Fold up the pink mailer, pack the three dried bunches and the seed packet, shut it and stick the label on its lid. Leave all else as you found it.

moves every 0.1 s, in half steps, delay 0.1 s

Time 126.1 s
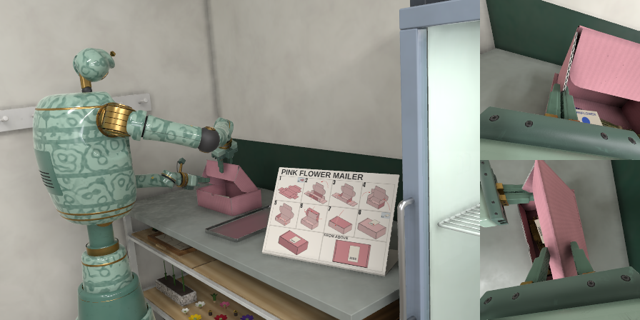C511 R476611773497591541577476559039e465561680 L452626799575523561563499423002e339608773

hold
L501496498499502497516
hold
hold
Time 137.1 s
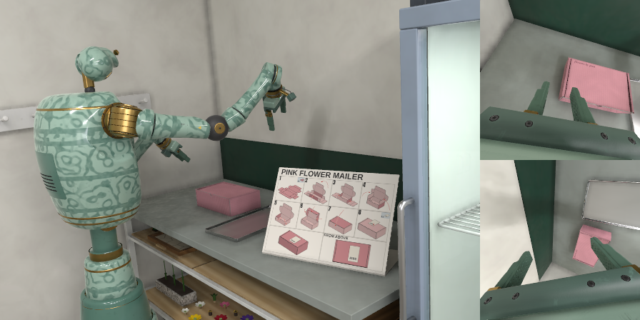C511 R536556723509586551451548427105e477550670 L430600792554571545564500423038e346607757

B492464509
B491462509
B491460510
B490458511
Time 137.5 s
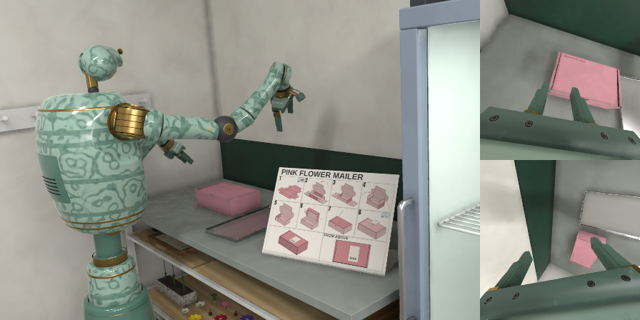C511 R541556715508586551453548426105e483550662 L435600780553571547566500425038e350607745

B490456511
B489454511
B489453512
B489452512
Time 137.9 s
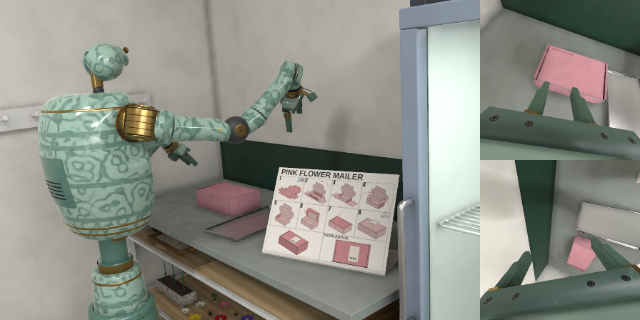C511 R551556702506586551456548424105e496550645 L442600764551571549569500427038e359607723

B489451512
B489451513
B489450513
B488450512
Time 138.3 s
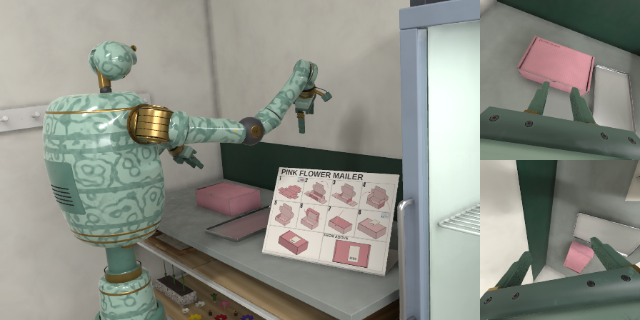C511 R561556690504586551459548423105e508550631 L449600747549571551572500430038e369607703

B488450512
B488450513
B489450513
B489451513
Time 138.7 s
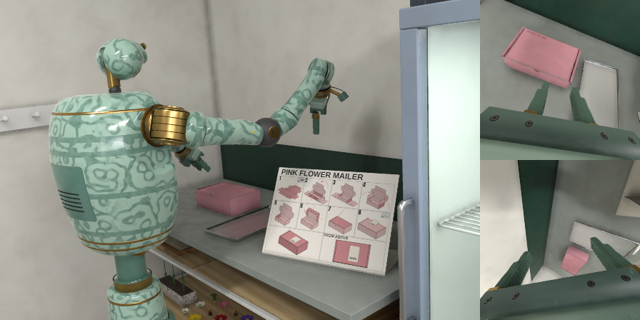C511 R571556678502586552462548421105e521550617 L457600730547571552574500433038e379607683

B489452512
B489452512
B489453512
B489455511
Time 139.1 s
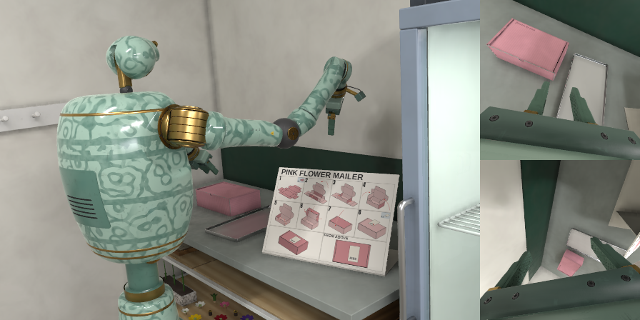C511 R580556668500586552465548420105e531550607 L465600717546571554576500435038e387607670

B490457511
B491458511
B491460510
B491462509
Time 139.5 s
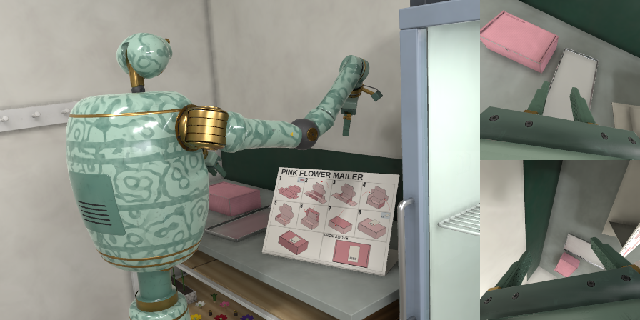C511 R591556657498586552468548419105e545550593 L474600701543571556579500438038e399607649

B491464509
B492466508
B493469508
B494472507
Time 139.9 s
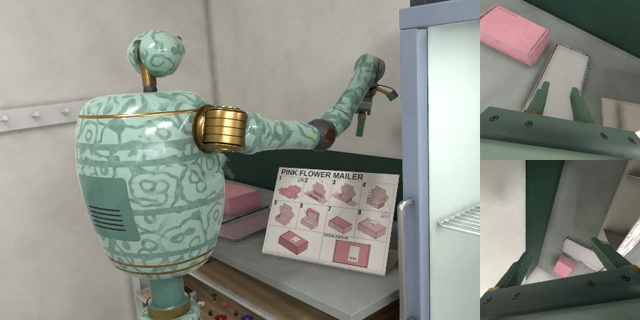C511 R600556649497586552470548418105e555550584 L481600690542571557580500440038e407607637

B494475506
B495478506
B495481505
B496483504
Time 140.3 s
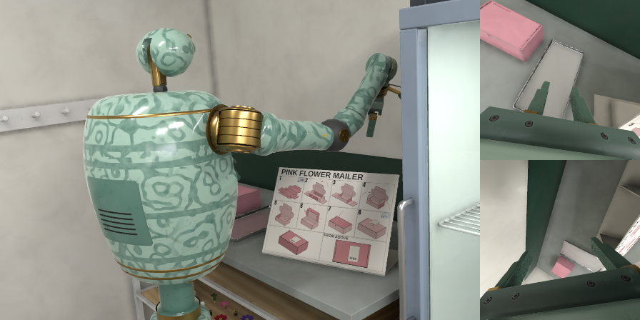C511 R605556644496586552471548417105e560550580 L486600684541571558581500442038e411607630

B497487503
B498490503
B498493502
B499496501
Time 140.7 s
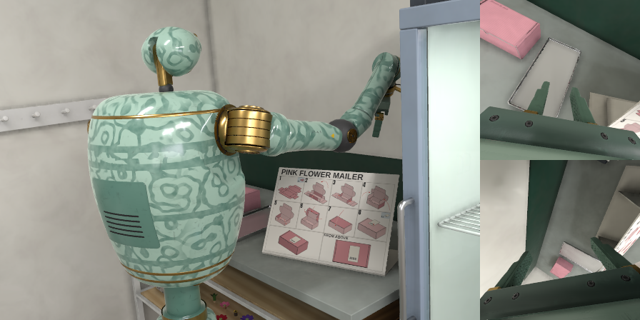C511 R608556642495586551472548417105e565550576 L489600679540571558582500443038e415607625

hold
hold
hold
R500504500 L500504500
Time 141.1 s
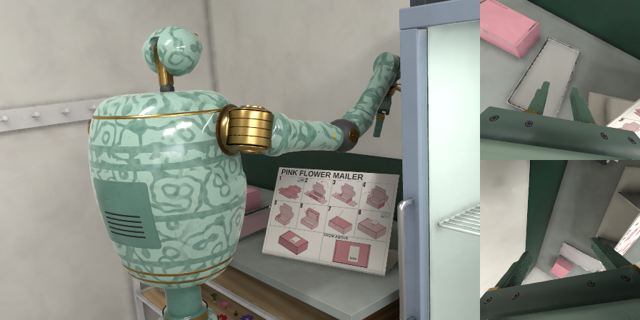C511 R609556641495586551473548417105e565550576 L489600679540571558582500443038e416607625

R500516500e514516486 L499516498e500518500
R500534500e525534474 L499534498e503536500
R500546500e528542468 L500544500e503546500
R500546500e530538464 L501544502e501544502
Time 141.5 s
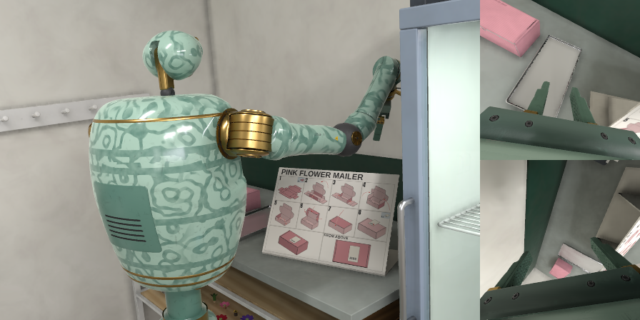C511 R609560641496586551473548417105e568554573 L489604679540571558582500443038e415611625

R497536497e530528464 L500536500e504542502
R496520495e529512466 L499522498e508534501
Re519494473 L499506498e506514500
L499498498
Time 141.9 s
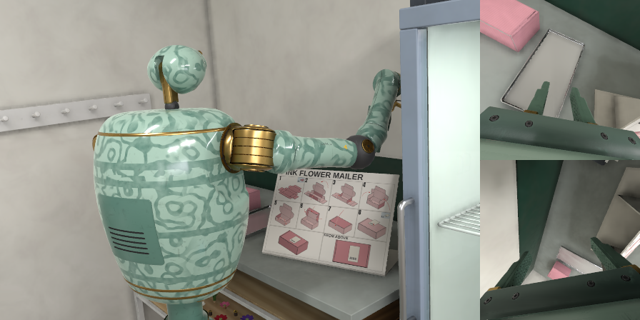C511 R609569641496586551472548417105e575560564 L489612679540571558582500443038e416620625

hold
hold
hold
R531502474498514501500
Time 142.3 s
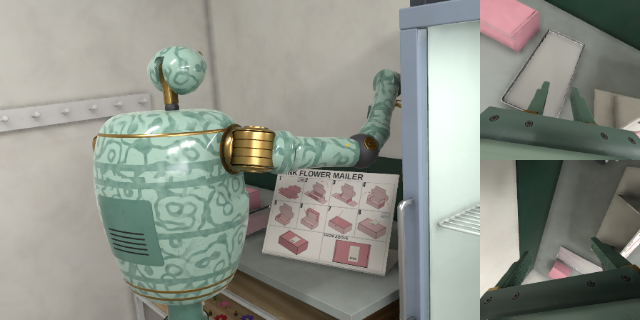C511 R609568641496586552472549417105e575560563 L489612679540571558582500443038e416620625

R560502447497530503500
R571506435497536503500
R571510435496536501500
R569514439496536501500
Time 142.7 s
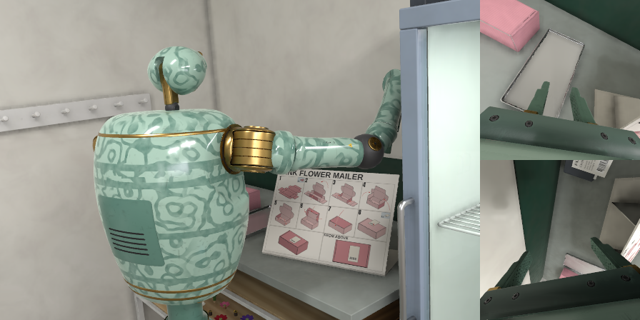C511 R621569630505587550454546424106e578559556 L489612679540571558582500443038e416620625

R568518441497536503500
R568528438497536503500
R565540438496534501500
R553558448496526501500
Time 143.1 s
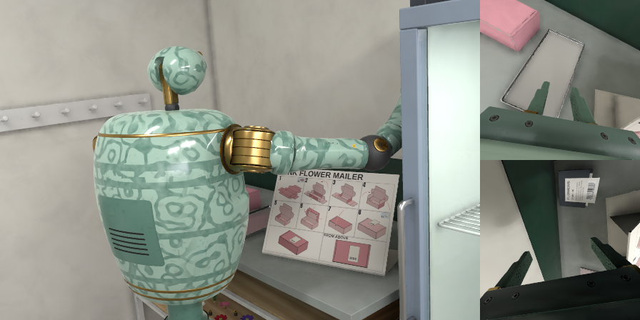C511 R636575617516588544435543438106e580560549 L489612679540571558582500443038e416620625

R536574465497520500500
R517584480
R501584492500502500500
R495582497
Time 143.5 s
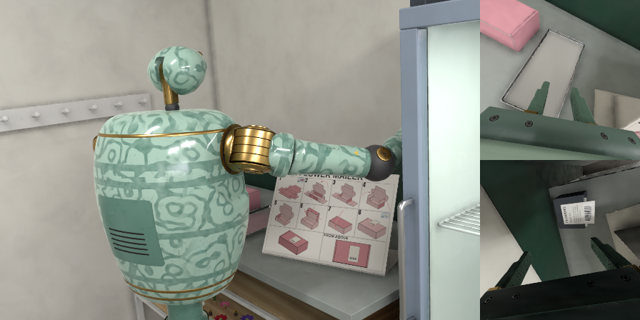C511 R643589610521589540428542445105e579565545 L489612679540571558582500443038e416620625

R493576498
R495566497
R495560497
R496556498
